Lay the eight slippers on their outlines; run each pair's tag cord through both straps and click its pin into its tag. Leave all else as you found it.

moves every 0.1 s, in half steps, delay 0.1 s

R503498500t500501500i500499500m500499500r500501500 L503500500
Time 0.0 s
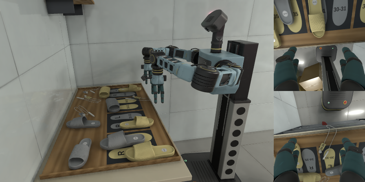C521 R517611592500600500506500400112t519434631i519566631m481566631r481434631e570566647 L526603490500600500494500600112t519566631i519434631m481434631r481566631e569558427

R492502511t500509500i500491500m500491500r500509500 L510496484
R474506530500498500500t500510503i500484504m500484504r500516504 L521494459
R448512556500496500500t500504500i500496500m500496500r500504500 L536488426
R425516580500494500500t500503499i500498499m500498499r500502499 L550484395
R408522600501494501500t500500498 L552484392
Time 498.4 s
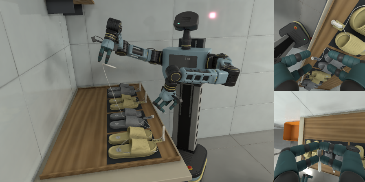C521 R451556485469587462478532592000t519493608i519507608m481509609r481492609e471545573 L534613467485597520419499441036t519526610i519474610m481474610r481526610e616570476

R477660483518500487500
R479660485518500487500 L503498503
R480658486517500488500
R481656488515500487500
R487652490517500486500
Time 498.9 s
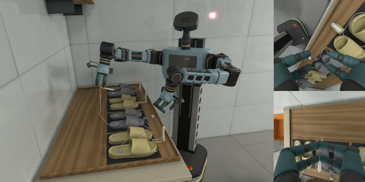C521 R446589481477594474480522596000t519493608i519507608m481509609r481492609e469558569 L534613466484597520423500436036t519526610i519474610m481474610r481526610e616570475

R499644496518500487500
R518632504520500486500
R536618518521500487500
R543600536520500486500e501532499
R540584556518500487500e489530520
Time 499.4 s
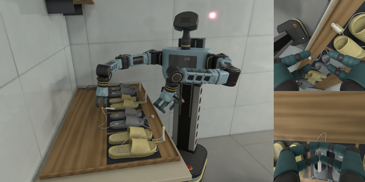C521 R446619481487598487482510598000t519493608i519507608m481509609r481492609e472569563 L534613466484597520423500437036t519526610i519474610m481474610r481526610e616570475

R531566577515500490500e474522547
R521550593513500493500
R513542593508500494500
R505536586
R500534572
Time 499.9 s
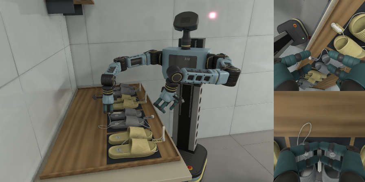C521 R452634496494600498482501598000t519493608i519507608m481509609r481492609e466573573 L534613466484597520423500437036t519526610i519474610m481474610r481526610e616570475

R495530557
R498520534
R500508517
hold
hold
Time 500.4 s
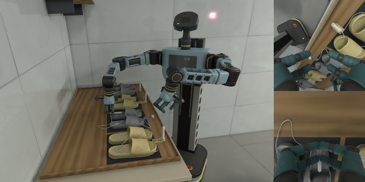C521 R452640506495600498482501598000t519493608i519507608m481509609r481492609e463575583 L534613466484597520423500437036t519526610i519474610m481474610r481526610e616570475

hold
Lt500501501i500499501m500499501r500500501
Lt500506508i500494508m500494508r500506508
Lt500518517i500481517m500481517r500519517
Lt500531519i500468519m500468519r500532519
Lt500530513i500467514m500467514r500533514
Li500479506m500479506r500521506
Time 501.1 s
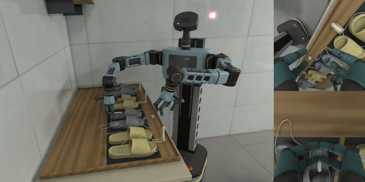C521 R452640507495600499482500598000t519493608i519507608m481509609r481492609e463575583 L534613466484597520423500437069t519544627i519458625m481458625r481542626e616570475

Lt500511500i500488501m500488501r500512501
hold
hold
R518502504 Lt500493500i500508500m500508500r500493500
R535504507501500499500 Lt500488500i500512500m500512500r500488500
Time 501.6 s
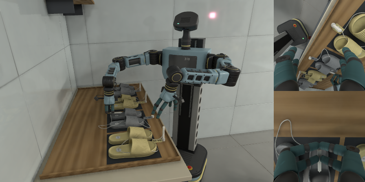C521 R452640507495600499482500598000t519493608i519507608m481509609r481492609e463575583 L534613466484597520423500437112t519566631i519434631m481434631r481566631e616570475

R552508509 Lt500488500i500511500m500512500
R561510512503500497500 Lt500489500i500511500m500511500r500490500
R561510512501500496500 Lt500488500i500511500m500511500r500490500
R554508511503500494500 Lt500488500i500511500m500511500r500489500
R541508507501500493500 Lt500489500i500511500m500511500r500490500
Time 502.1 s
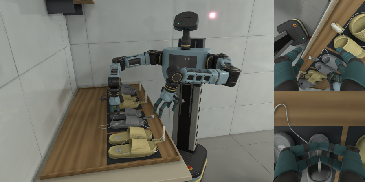C521 R461642508496600500482499598000t519493608i519507608m481509609r481492609e463576585 L534613466484597520423500437083t519549631i519450632m481450631r481551632e616570475

R528508505 Lt500488500i500511500m500511500r500490500
R518506504 Lt500488500i500511500m500511500r500490500
Lt500488500i500511500m500511500r500489500
Lt500488500i500512500m500512500r500489500
Lt500495500i500512500m500512500r500488500
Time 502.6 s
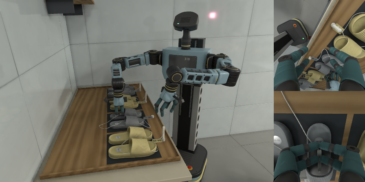C521 R467643509499600500482499598000t519493608i519507608m481509609r481492609e463577585 L534613466484597520423500437052t519532631i519464632m481464632r481538632e616570475

Lt500494499i500506499m500506499r500488499
Li500506499m500506499r500494499
Lt500499500i500502499m500502499
Lt500497499i500507498m500507498r500495498
Rt500499500i500500499m500499499r500501499 Lt500499500i500502500m500502500r500497500
